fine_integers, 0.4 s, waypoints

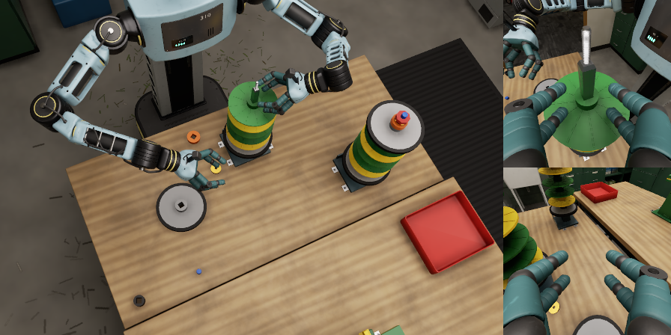R 543 -114 268, 41 76 -50, 88 -47 0, 46, tips 19 -31 131, 19 31 131, -19 31 131, -19 -32 131. L 412 93 356, -34 -79 -51, -92 40 -1, 52, tips 19 34 131, 19 -34 131, -19 -34 131, -19 34 131. Base. Camera 982 -342 1589, -29 23 -93, 44 89 8
54283,-11384,26769,-20172,-12093,-11633,4648,1857,-3128,13102,1857,3140,13122,-1857,3146,13101,-1857,-3159,13119,41154,9264,35559,11892,-18273,6875,5190,1855,3427,13135,1857,-3384,13114,-1857,-3445,13080,-1857,3441,13082,0,0,0

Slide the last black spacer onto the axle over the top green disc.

54261,-11350,26785,-20173,-12092,-11633,4690,1857,-3069,13123,1857,3173,13126,-1857,3137,13108,-1857,-3152,13125,39240,15393,38011,13271,-17451,7645,5228,1856,3425,13055,1857,-3428,13117,-1857,-3458,13084,-1857,3454,13085,-10,-21,0
